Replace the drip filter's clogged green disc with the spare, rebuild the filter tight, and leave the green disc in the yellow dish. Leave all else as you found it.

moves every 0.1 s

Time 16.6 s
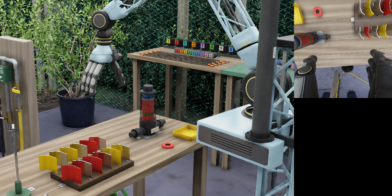C516 R457618705500600500425500433153t500408676i530590678m500590678r470590678e552494668

hold
R503500501500507500500t500503500i500497500m500497500r500497500
R506499504500518500500t500507500i500493500m500493500r500493500
R509498506499527500500t500510500i500490500m500490500r500490500
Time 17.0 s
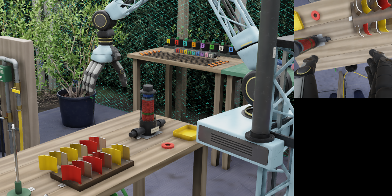C516 R459618706500600500415500447149t500412677i530585679m500585679r470585679e552493667

R511497507499533500500t500511500i500489500m500489500r500489500
R513498508500536499500t500509499i500490499m500490499r500490499
R513498508500537499500t500508499i500490499m500490499r500490499
R513498507500537500500t500506500i500490500m500490500r500490500
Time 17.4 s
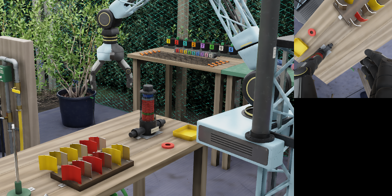C516 R464618709500600500400500496125t500423676i530571678m500571678r470572678e553491664

R513498508500537500500t500506500i500489500m500489500r500489500
R513497508500537500500t500507500i500488500m500488500r500488500
R513498508500537500500t500508500i500488500m500488500r500488500
R513498508500537499500t500509499i500489500m500489500r500489500
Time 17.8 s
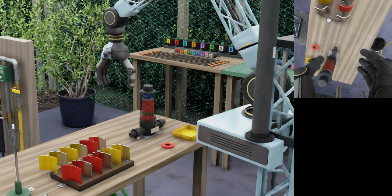C516 R469617713500600499413500549104t500431676i530558678m500558678r470558678e554489660

R513498508500537499500t500509499i500489500m500489500r500489500
R512498508501538500500t500509500i500488500m500488500r500488500
R513498508501538500500t500510500i500488500m500488500r500488500
R514497508500537500500t500511500i500495500m500495500r500495500
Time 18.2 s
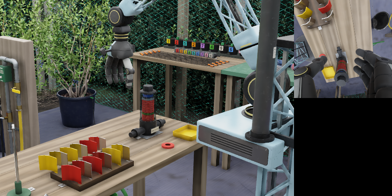C516 R475616716500600500451500587081t500441676i530545678m500545678r470545678e555488657

R513498508500537500500t500511500i500495500m500495500r500495500
R513498508500537500500t500510500
R512498507500537499500t500510500
R513498508500538499500t500503500i500497500m500497500r500497500
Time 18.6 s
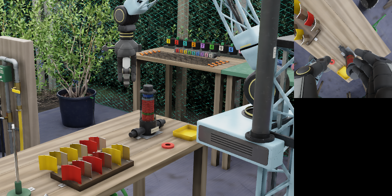C516 R480615719500600500504500600067t500452676i530542678m500542678r470542678e555487654

R513498508500538500500t500511498i500493499m500493499r500493499
R513498508500537500500t500502500i500501500m500501500r500501500
R513498508500537500500t500504500i500499500m500499500r500499500
R512498509500538499500t500499501i500503501m500503501r500503501
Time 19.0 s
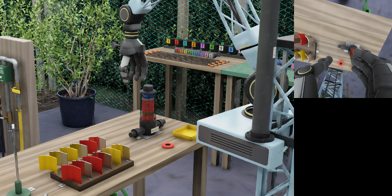C516 R486614723500600500555500583060t500456676i530540678m500540678r470540678e555486652

R513497508500538500500i500502500m500502500r500502500
R513498508500537500500
R513498508500537500500
R513499508500537499500
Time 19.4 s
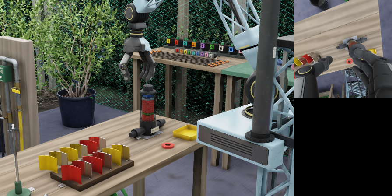C516 R491613726499600500591501542063t500456676i530542678m500542678r470542678e555486649

R513498508500538499500
R513498508500538499500
R513498508501537500500
R513498508501537500500
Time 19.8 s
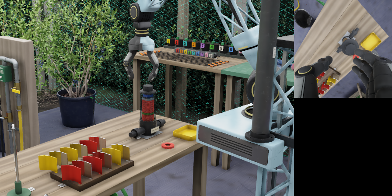C516 R496613729499600500599501488063t500456676i530542678m500542678r470542678e554486647

R513497508500537500500
R513498508500537499500
R512499508500536499500
R511498506500532500500
